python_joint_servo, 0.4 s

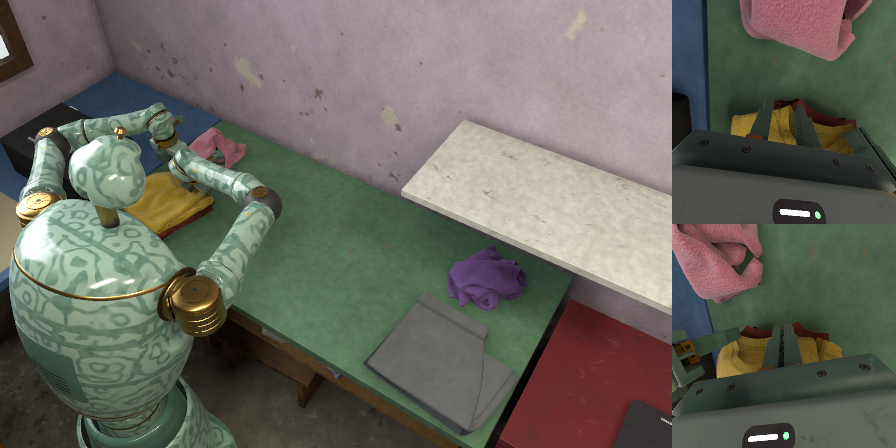R joints 107 -6 -96 82 -139 80 79, 557 167 63, 45 29 -84, -3 -94 -34, 3. L joints 100 53 -80 100 -133 108 11, 577 279 61, 15 -2 -99, -3 -100 1, 29. Torso joints 185. Base. Camera -370 -891 1296, 59 37 -72, 53 -85 0
right.servo_j([1.873, -0.108, -1.669, 1.435, -2.427, 1.391, 1.384])
right.gripper.move(0.003)
left.servo_j([1.738, 0.920, -1.404, 1.748, -2.318, 1.878, 0.184])
left.gripper.move(0.029)
torso.move(0.185)
base.move(0.000, 0.000, 0.000)

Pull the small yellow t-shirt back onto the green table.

right.gripper.move(0.006)
left.servo_j([1.731, 0.916, -1.404, 1.743, -2.320, 1.870, 0.187])
